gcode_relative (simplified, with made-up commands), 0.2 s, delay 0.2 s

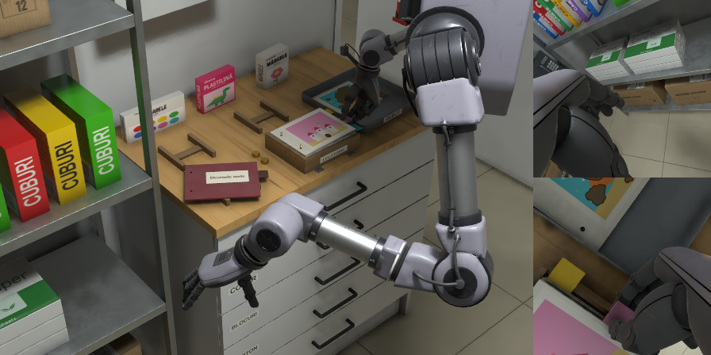R 266 -515 64, 46 56 -69, -40 -56 -72, 3, tips 16 41 122, 22 60 125, 5 58 125, -12 42 57, -28 39 52. L 381 347 179, 0 0 -100, -100 0 0, 96, tips 15 12 123, 26 -105 124, 5 -106 125, -16 -106 122, -40 -102 103. Base. Camera 66 1365 1239, 18 -79 -59, -98 -22 0

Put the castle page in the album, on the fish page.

T1 G91 G1 X0.8 Y1.9 Z-1.8 A-1.1 B1.8 C-0.4 S14.0
T1 M100 (thumb) -0.4 -8.1 1.3
T1 M100 (index) 0.2 7.0 -0.2
T1 M100 (middle) 0.0 7.2 0.1
T1 M100 (little) -0.5 -1.1 1.1
